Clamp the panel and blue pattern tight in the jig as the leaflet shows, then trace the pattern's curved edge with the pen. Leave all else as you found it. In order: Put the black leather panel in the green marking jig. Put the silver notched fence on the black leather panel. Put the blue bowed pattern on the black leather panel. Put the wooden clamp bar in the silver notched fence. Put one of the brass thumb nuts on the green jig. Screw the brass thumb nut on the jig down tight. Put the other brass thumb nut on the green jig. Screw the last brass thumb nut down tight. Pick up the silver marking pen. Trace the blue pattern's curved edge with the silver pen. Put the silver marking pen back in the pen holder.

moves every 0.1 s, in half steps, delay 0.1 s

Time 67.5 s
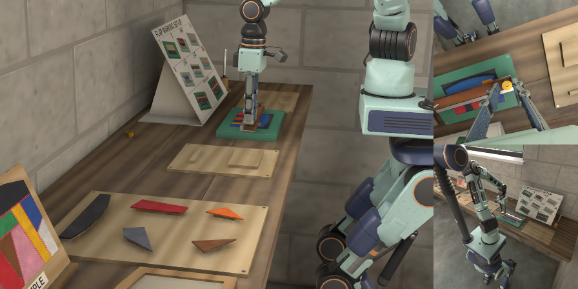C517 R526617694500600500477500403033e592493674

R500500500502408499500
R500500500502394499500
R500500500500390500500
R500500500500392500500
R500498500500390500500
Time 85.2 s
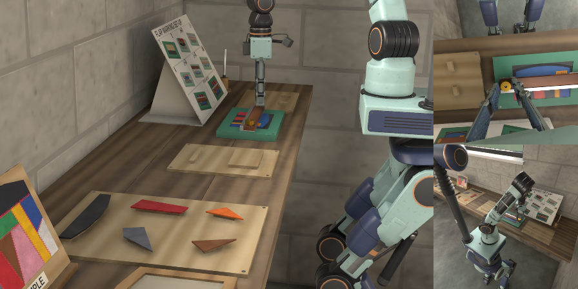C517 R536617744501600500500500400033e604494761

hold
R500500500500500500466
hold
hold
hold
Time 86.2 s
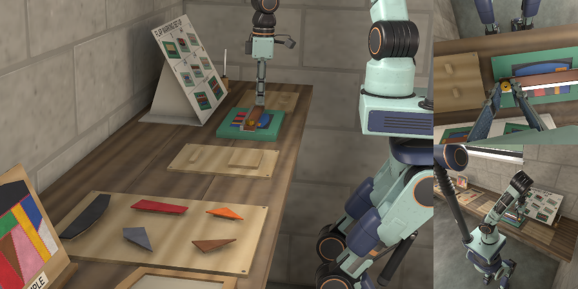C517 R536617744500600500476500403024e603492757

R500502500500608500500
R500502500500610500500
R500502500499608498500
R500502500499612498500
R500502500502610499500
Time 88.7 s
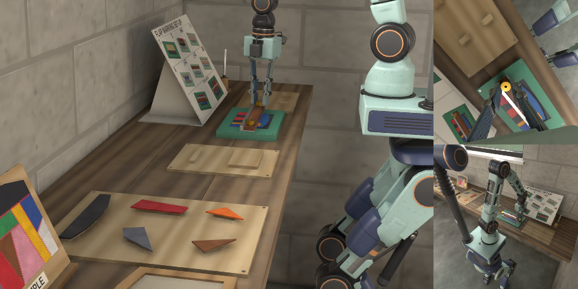C517 R536617744500600500579500439024e593484725

R500500503500610500500
R500500503500604500500e496500495
R500500503500564500500
hold
R500500503500502500500
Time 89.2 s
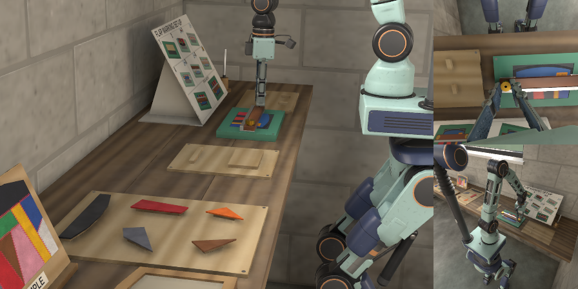C517 R536617744500600500500500400024e592484722

hold
R500500503500498500510
hold
hold
hold
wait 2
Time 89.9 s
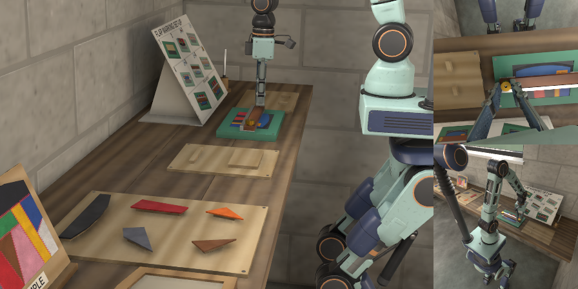C517 R536617744500600500500500400029e592484722

R500500500500492500500
R500500497500454500500
R500500500500412500500
R500500500500392500500
R500500500500390500500
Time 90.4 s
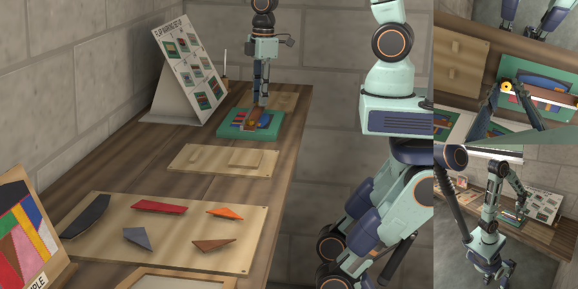C517 R536617745500600500543500410034e593484723

R500500500500388500500
R500500500500388500500
R500500500501390502500
R499500498501392502500
R502500499502388499500
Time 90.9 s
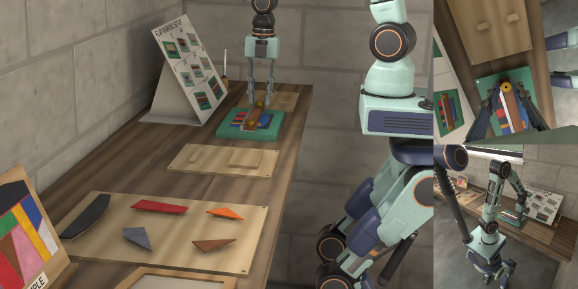C517 R536617744499600500600501502034e594484727

R500502500502388499500
R500500500500390500500e506502521
R500500500500390500500
R500500500500390500500
R499500498500390500500
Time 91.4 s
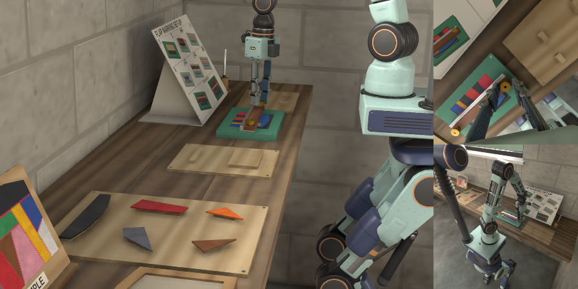C517 R536617744500600500547500588034e595484732

R500500500500392500500
R500500500500390500500
R500500500501390502500
R500500500501388502500
R500500500500390500500e507506528
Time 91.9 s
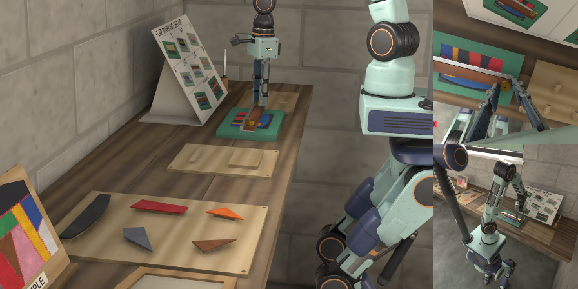C517 R536617744500600500448500585034e597485736

R500500500500390500500
R500500500500392500500
R502500499500390500500
R500500500501388502500
R500500500501392502500
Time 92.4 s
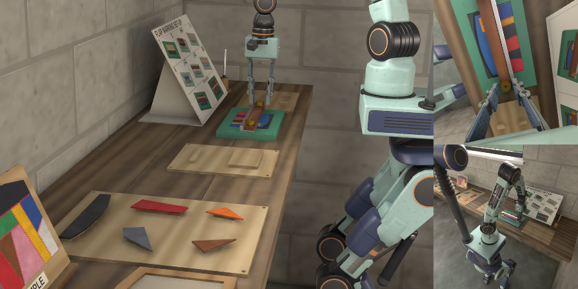C517 R536617744500600500400500496034e599486743

R500500500500392500500e509512539
R500500500500390500500
R500500500501388502500
R500500500501390502500
R500500500500392500500
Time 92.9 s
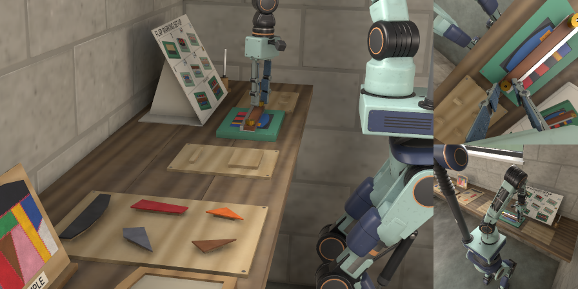C517 R536617744500600500453500412034e602490754

R500500500500398500500e511528552
R500500500501436502500
R500500500
R499500498500498500500
R500500500499500498466
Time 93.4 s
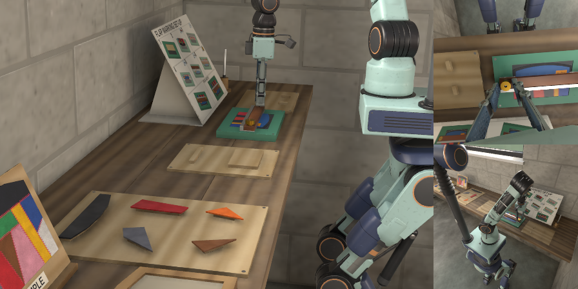C517 R536617744500600500500500400034e604494761

hold
hold
hold
hold
hold
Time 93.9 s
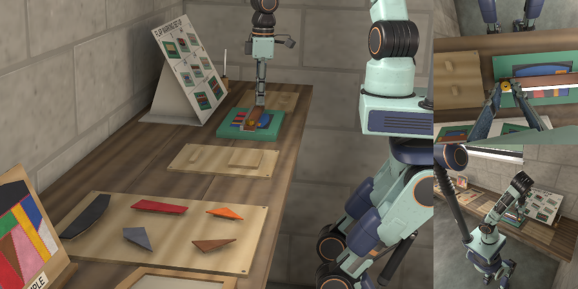C517 R536617744500600500500500400024e604494761

R500500500500548500500
R500500500500594500500
R500500500500610500500
R500502500500610500500
R500502500499610498500
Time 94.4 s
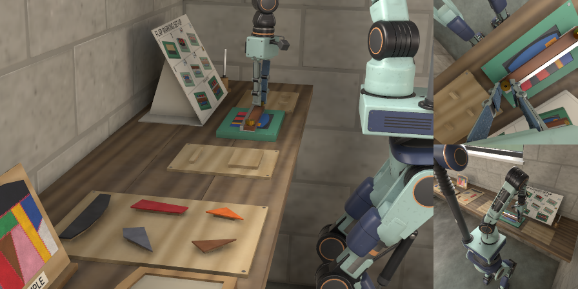C517 R536617744500600500431499427024e602489751

R500502500499610498500
R500502500500610497500
R500502500502610499500
R500500500500610500500
R500500500500610500500
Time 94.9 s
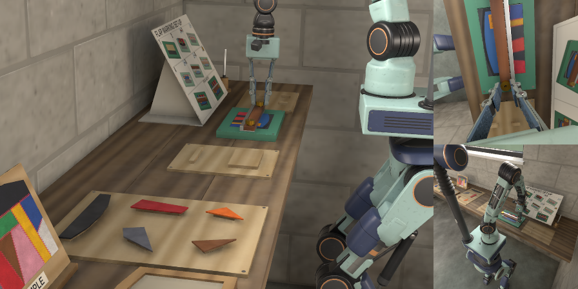C517 R536617744500600500401500513024e599486742

R498500501499610498500
R498500501499608498500e493498485
R498500501500610500500
R498500501500612500500
R498500501500610500500
